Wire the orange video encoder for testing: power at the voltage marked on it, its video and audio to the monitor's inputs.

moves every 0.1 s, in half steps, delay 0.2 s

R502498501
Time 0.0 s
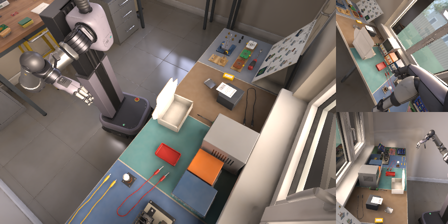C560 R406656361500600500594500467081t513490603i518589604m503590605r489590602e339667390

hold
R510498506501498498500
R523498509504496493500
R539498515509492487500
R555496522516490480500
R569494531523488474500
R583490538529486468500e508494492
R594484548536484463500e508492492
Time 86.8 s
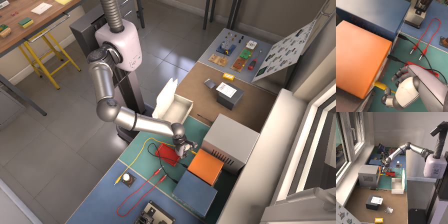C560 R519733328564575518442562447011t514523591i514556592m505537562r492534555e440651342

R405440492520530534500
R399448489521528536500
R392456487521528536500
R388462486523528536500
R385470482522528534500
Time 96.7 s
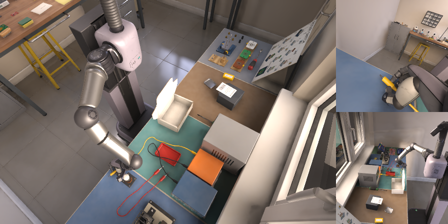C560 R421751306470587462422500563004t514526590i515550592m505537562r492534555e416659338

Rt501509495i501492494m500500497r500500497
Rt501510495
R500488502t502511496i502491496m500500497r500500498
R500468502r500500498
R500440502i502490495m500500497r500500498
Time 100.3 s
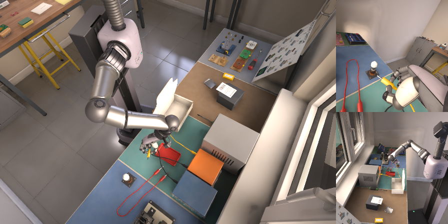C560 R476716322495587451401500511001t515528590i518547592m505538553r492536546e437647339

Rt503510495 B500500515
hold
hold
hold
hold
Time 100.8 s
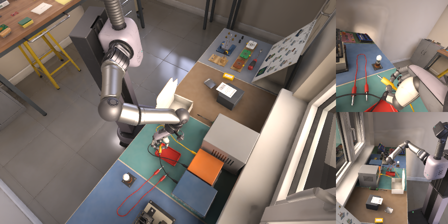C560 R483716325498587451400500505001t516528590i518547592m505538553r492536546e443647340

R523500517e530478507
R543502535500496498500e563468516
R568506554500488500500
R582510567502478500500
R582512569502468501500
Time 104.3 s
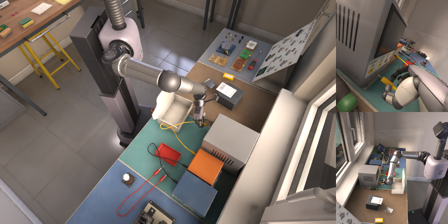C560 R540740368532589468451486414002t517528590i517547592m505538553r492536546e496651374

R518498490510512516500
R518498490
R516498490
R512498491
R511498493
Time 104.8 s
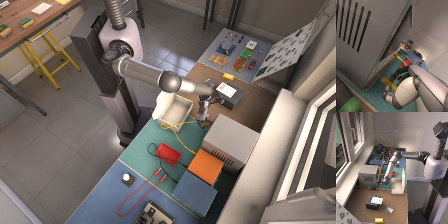C560 R543740366520594472446486417002t517528590i517547592m505538553r492536546e497654375

R509498494
R509498496
hold
R504498499
hold
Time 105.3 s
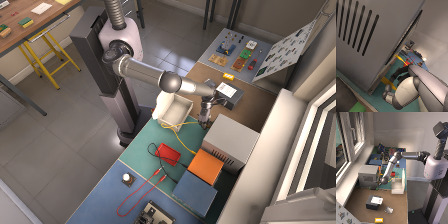C560 R545740364519594472446486417002t517528590i517547592m505538553r492536546e497654376

hold
hold
R506498499498510500500t503515493i502485488r500500501
R510498498496522499500t503518490i503482485
R511498495492532500500t503520489i503481485
R513500493490538500500i504482487
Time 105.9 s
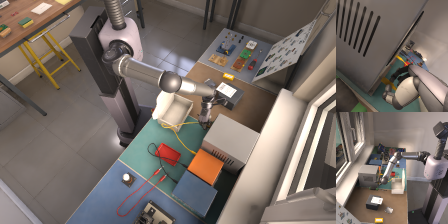C560 R546740364519594471444486418001t516528590i516547591m505538553r492536547e498656377

R513500493490542500500
R512500491489542498500
R510500491493532498500
hold
R506500492498508499500
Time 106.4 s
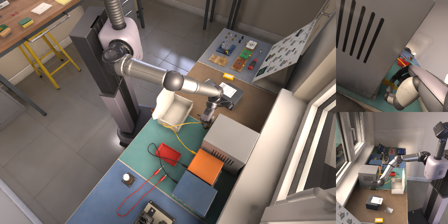C560 R547740364510592462425481436001t513529590i516547591m505538553r492536547e501664385

R506498492
hold
hold
R505498488512496491500t509520489
R505498486525494484500
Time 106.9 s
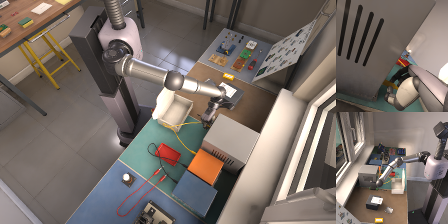C560 R548740363508591460422481440001t512529590i516547591m505538553r492536547e501665386

R506498484534496478500
R506498484537500475500
R509500487537502473500
R508500490535502475500
R506498492526502481500
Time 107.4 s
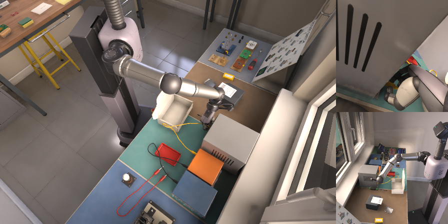C560 R548740363520595477423501437001t512529590i516546591m505538553r492536547e498659377

hold
R507498494507502494500
hold
hold
Rt510520488
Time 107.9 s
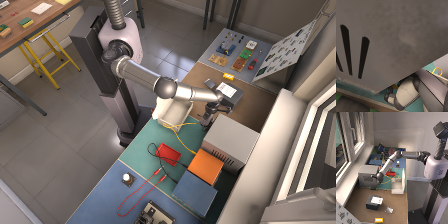C560 R548740363529595490423517438001t512529590i516546591m505538553r492536547e493656369

R509500494495500503500
R509498494482496510500
R511498493472496519500
R512498491465500525500
R513498493468504522500
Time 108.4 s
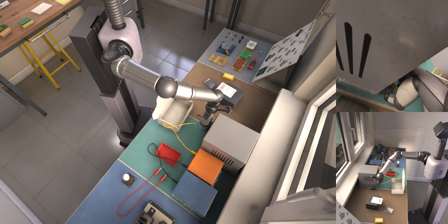C560 R548740363527595486424512437001t512529590i516546591m505538553r492536547e494656370

R510498491477504514500
R510498491
hold
hold
hold
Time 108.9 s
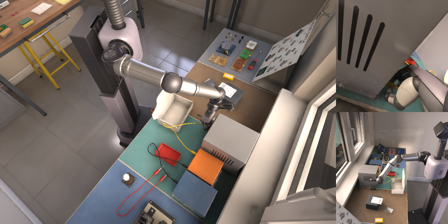C560 R548740362516594471423493437000t512529590i516547592m505538553r492536547e499661379

R506498492502490500500t511518490i504484489r500500499
R503498495503478497500t510516491i503486490
R500498498505468497500t510515492i503487491
R496498499505464497500t509514493i503488492
R492498502505464497500t508513493i502488493
R491498504505466497500t507513494i503489494
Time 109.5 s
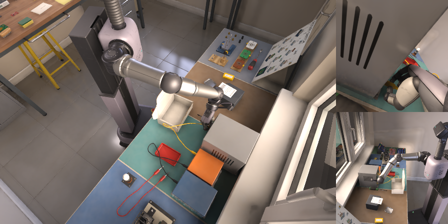C560 R548740363519594473429495430001t513529590i516547591m505538553r492536546e498658377

R491498504503476497500t505512494i502489494
R493498504504486499500
Ri502490494
hold
R497498503500500500500
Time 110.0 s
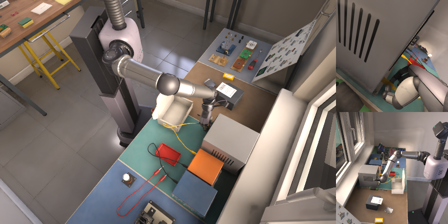C560 R548740363526595481445498417001t517528591i516546591m505538553r492536546e495653371

Ri501489493
Rt501506498i500494497
Rt499500500i500499500
Rt500499500i500501500
R497498503t500498500i500503500
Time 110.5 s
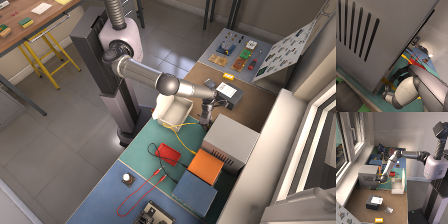C560 R547740363526595482446499416002t518528591i516546592m505538553r492536546e495653371

Rt500497500i500504499
Rt499495499i499508499m500499502r500499502
Rt498496500i499506500m500499506r500499504
Rt498500500i499503500m500498506r500499505
R495484505i499501500m500500505r500499505
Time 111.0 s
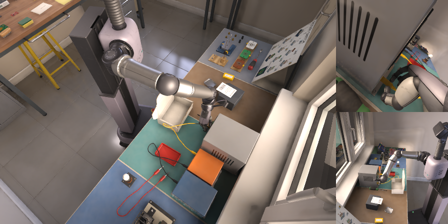C560 R547740363526595482445499416010t517523591i516554591m505537554r492536547e494652371

R490462509i499500500m500500504r500499504
R479442517t499501500r500499504
R467434524m500500502
R465444525
R476464518
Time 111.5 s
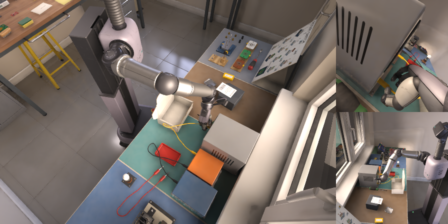C560 R546736364526595482445499416010t515523591i515555592m505536561r492534554e493649370

hold
R497492505
hold
hold
hold
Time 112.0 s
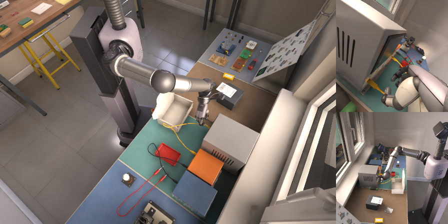C560 R542729367526595482445499416010t515524591i515555592m505536562r492534556e491643368

Rt500497503i499504505
Rt500489511i498514512
Rt499477513i498525512
Rt500472508i500525506
Rt499477502i501518500
Rt499487499
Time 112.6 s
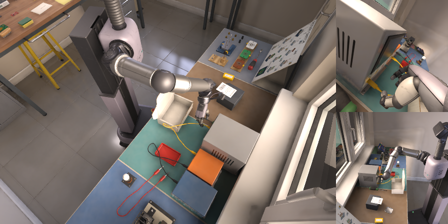C560 R542729367526595482445499416029t514512602i512571604m505536562r492534556e491643368

hold
Ri500501500
hold
R498498500502500500500t499504501i499491501
R493496496512498497500t499512501i499488501e477498473
R486492491525494492500t500512501i500488501
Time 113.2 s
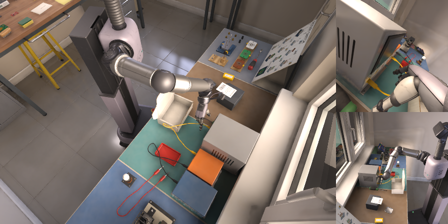C560 R542729367526595482445499416058t513490603i513586605m505536562r492534556e491643368

R477486483536492487500t500512500i500487500
R472482476543490482500t500511500i500487500
R468480471544490477500t500512500i500488500
R466480469543490473500t500512500i500495500
R462482470540492470500t500505500
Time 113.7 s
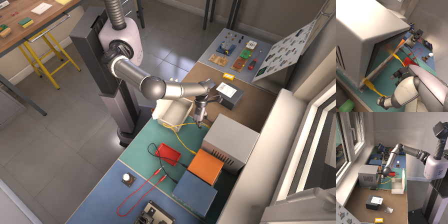C560 R538727364533595502450519416031t513508605i512567605m505536562r492534556e482642358

R462484470539492466500i500494499r500500499
R460486470535492465500t500501500i500497500r499500500
R462486470532490462500t500504500i500496500r499500500
R460488470527492459500t501512498i501490498m500500498r500500498
R462490468522492454500t500503500i500498500m500501500r501500500
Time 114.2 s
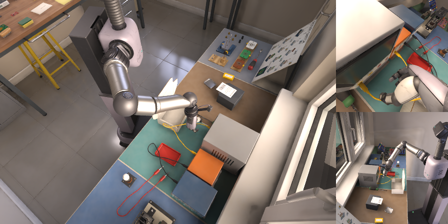C560 R532723358551581529462551423020t513515605i513560605m505536562r491534555e457644343

R459492467517494453500t500498500i500504501m500500501
R458492463511494450500
R455492459502496450500r500500501
R452492456494496450500
R447492451486496452500
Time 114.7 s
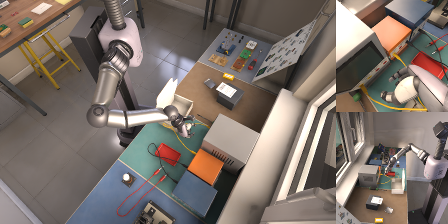C560 R525721352571557542486570430017t513518604i513560606m506536562r492534555e429658339

R442492446481498455500
R437492443472498459500
R433492442466498463500
R430494441460496469500
R430496439457494473500
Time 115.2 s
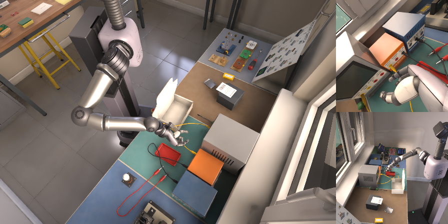C560 R513719340585535539511560421018t513518604i513561606m506536563r492534556e400674351

R430500439454492480500
R432502438453492484500
R432504438453490491500
R434506440452486495500
R437510441452482499500
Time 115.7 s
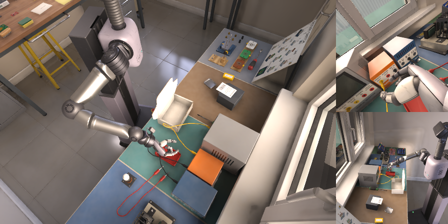C560 R500718328589532534522534409018t513518604i513561606m506536563r492534556e390674358

R439514441453480503500
R442518440454476507500
R446520439458474512500
R451524440462470515500
R455530443467468518500
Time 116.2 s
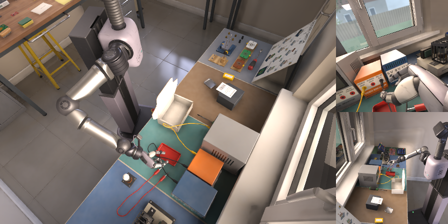C560 R488721315584543533535503406018t513518604i513561606m506536563r492534556e388667358

R461534448472466521500
R468538452475464526500
R477542456482462529500
R485546462487462530500
R497546472493464530500
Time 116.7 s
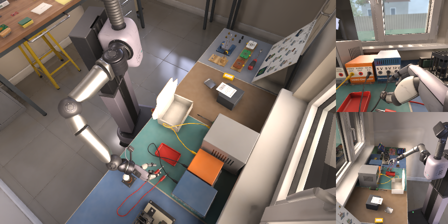C560 R478729304568561539556490418018t513518604i513561606m506536563r492534556e396660350

R504542481497468530500
R508528490499476521500
R505514497
hold
R500500502500500502500
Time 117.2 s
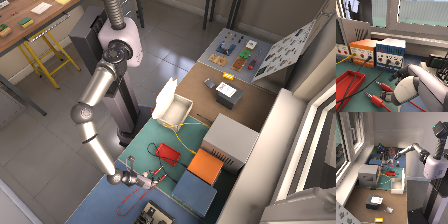C560 R477737299545574550575499433018t513518604i513561606m506536563r492534556e413660342

hold
hold
hold
R513506495
R526514490
R532526486500498500500
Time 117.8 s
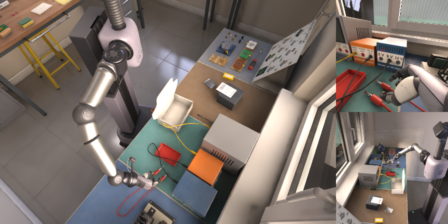C560 R477738299545574550575500433018t513518604i513561606m506536563r492534556e413660342

R530536489
R520540491498498500500
R513540495
R506534499
R502526501
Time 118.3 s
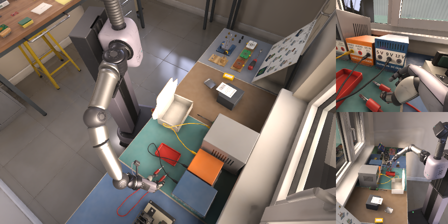C560 R482743297544574551575500434018t513518604i513561606m506536563r492534556e425662339

hold
hold
R501502504
hold
Rt499500500
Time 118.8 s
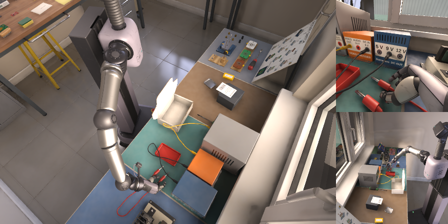C560 R483748296544574550575500434018t513518604i513561606m506536563r492534556e432665339

hold
Rt499504500i499494499
hold
Rt499504500i500494500
Rt499504500i500496500
Rt499504500i500495500
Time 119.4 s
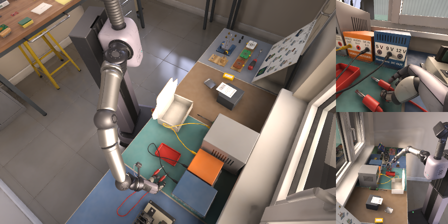C560 R483748296544574550575499434014t514520604i513557605m506536562r492534556e432666339

Rt499504500i500494500
Rt499504500
Rt499504500i501494500
Rt499505500i501493500
Rt499501499i500496499
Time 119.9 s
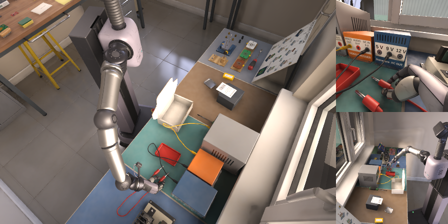C560 R483748296545574550575499434006t514525605i513552606m506536563r492534556e432666339

Rt500507498i501492497m500500499r500500499
Rt500513496i502486494m500500497r500500497
Rt501517494i503484493
Ri502485494m500500497r500500498
R498496499t500516495i502485494m500500497r500500498
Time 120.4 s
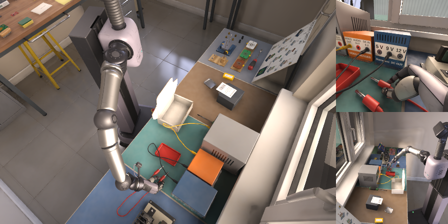C560 R483748296544574550575500434004t514526605i514549605m506536561r492534554e432666339

R490488492r500500498
R480480484500502500500m500500497r500500498
R475472479500506500500t500511496i501489496r500500498
R475466481500508500500t501507498i500493498m500500497r500500498
R478462485500508500500r500501498
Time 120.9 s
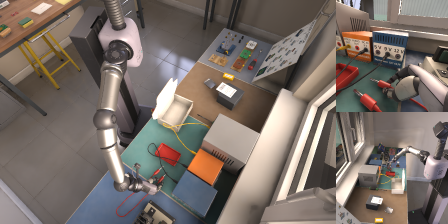C560 R481747294544574550575500434003t513527604i514549606m506536556r492534551e432665339

R486452493500508500500m500501499
R495440505497508497500
R507432521495514495500
R519430539492524492500e380472539
R528436547491534490500
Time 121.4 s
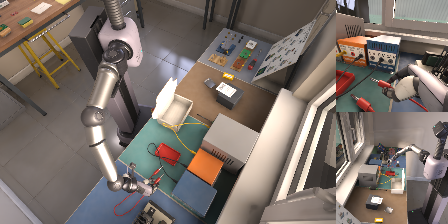C560 R478737293549574547570499429004t513527604i513550606m506537554r492535548e416661341

R530448548496540491500
R528464547502544493500
R524478541507546494500
R521488538511546495500
R520492534516546496500
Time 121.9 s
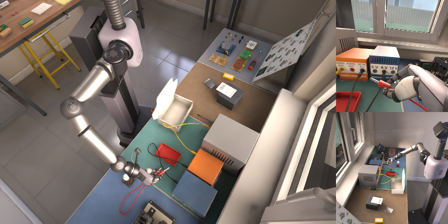C560 R483728300562572532551494414004t513527604i513550606m506537554r492535548e401657347

R519496535518544498500
R520498534520544499500
R519498535520544499500
R520498534520544499500
R519500535521544501500
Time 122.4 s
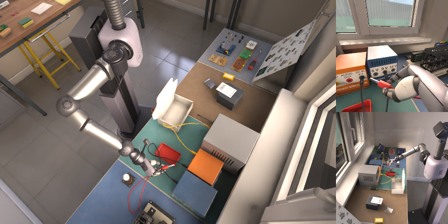C560 R487727306571568519522504402004t513527604i513550606m506537554r492535548e394659352

R520500532521544501500
R520502532521544501500
R522504534521544503500
R523504536519544504500
R523504536518544506500t502508498r499501500
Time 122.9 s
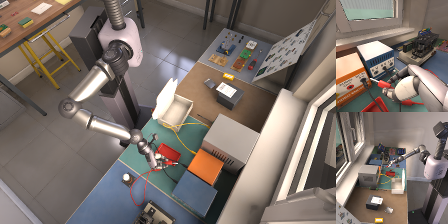C560 R491727312575566506491518402004t513527604i513550606m506537554r492535548e394664352

R526506539516546506500
R529508543513546509500
R538514548509546512500
R550522554502544516500
R557532550495536515500
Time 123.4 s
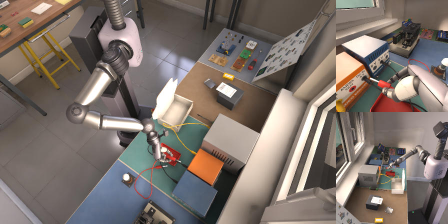C560 R495729319571570491461529413004t514527604i513550606m506537554r491536548e402666347

R561542539488524511500
R549540525487514505500
R530526515t502507498
hold
hold
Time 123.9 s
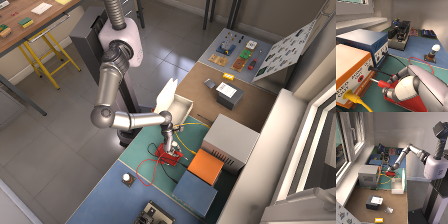C560 R506736327562574474442521421004t514527604i513550606m506537554r491536548e432659339

Rt501507498
R500500502
hold
hold
R506498499500494498500
R511498493498488499500
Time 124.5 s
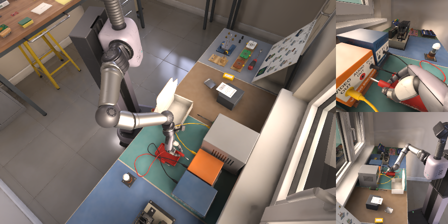C560 R507737327562574473442521421004t514527604i513550606m506537554r491536548e437658338

R516498490
R518498490
R518498490500496498500
R517498492
R515498492
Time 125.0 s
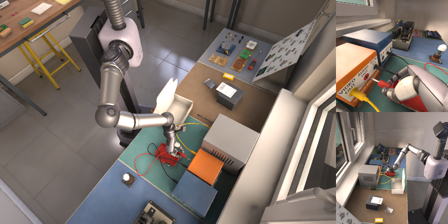C560 R509737325564573476446520418004t515527604i513550606m506537554r491536548e437658338

R513498493
R513498493
R511500493
hold
R504498499
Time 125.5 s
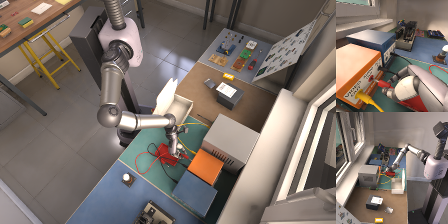C560 R512737324565572477447521418004t514527604i513550606m506537554r491536548e439657339

hold
hold
Rt499507498i501491497
hold
R502500500502504500500t500511497i502487495
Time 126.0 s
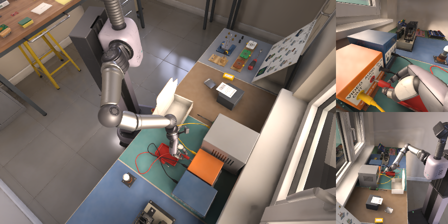C560 R513737323565572477447521418004t514527604i513550606m506537554r491536548e440657339

R508500498504510499500t502514496i503484494m500500499r500500499
R511498495508518500500t502515495
R515498494510526500500
R517496494511528502500t502517494i502483493
R519496491510524500500t504519493i503480491
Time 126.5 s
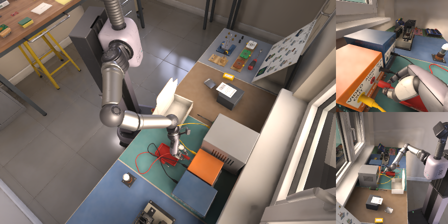C560 R513737323563573475442523422004t513527604i514549606m506537553r491536548e442657339

R520498491510518500500t506522491i505477489
R518500490510510498500t507525489i505475487
R515498492507506496500t507527488i506472485
Rt509529486i507469482
hold
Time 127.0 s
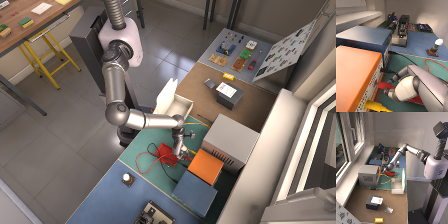C560 R516737321560575472432529433002t510529604i513549606m506537553r491536548e447655339

R511498495t510529486r500501499
hold
hold
R513498495487502507500t511531484i507468481
R516498496477504516500
R518498498466504522500
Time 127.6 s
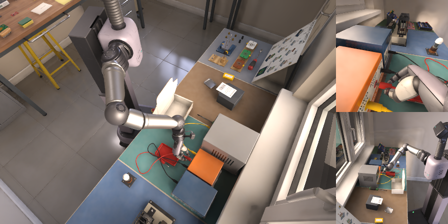C560 R516737321560575472432530433002t509529603i513549606m506537553r491537547e447655339

R518500498463502525500t512531484
R519500495461500526500
R519500495463500525500
R518500496471500517500
R515500494
